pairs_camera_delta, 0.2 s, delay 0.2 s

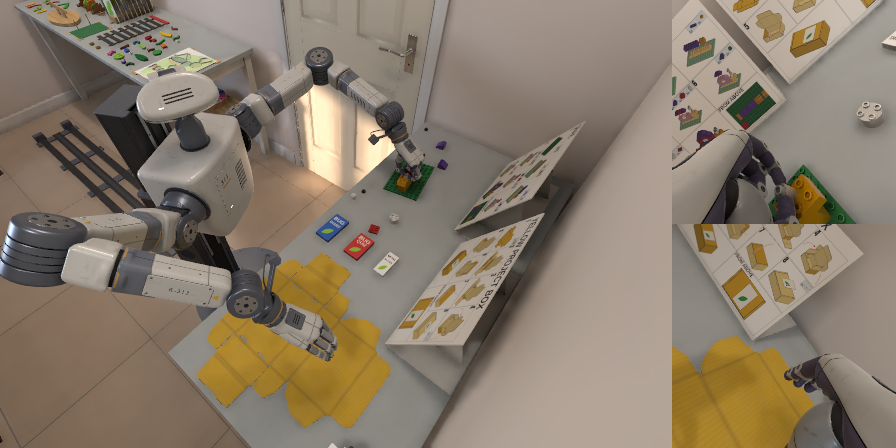R -64 260 819, 2 62 78, 97 17 -16, 96, tips 15 -12 123, 21 106 124, 4 106 125, -13 107 122, -28 104 102. L 247 -161 1229, 6 63 77, -72 -51 47, 4, tips 18 -33 106, 18 -59 107, 6 -45 63, -10 -43 56, -22 -42 51. Base. Camera 930, -2 -63 -78

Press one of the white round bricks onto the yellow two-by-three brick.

R: position x=+1 y=+0 z=+0 rotation rx=+0.0 ry=+0.0 rz=+0.0 | L: position x=+1 y=+0 z=+0 grip=+1 thumb thumb_x=+0 thumb_y=+2 thumb_z=+0 index index_x=+0 index_y=-1 index_z=+0 middle middle_x=+0 middle_y=+1 middle_z=+0 ring ring_x=+0 ring_y=+0 ring_z=+0 little little_x=+1 little_y=+0 little_z=+0 | base forward=+0 left=+0 turn_left=+0.0
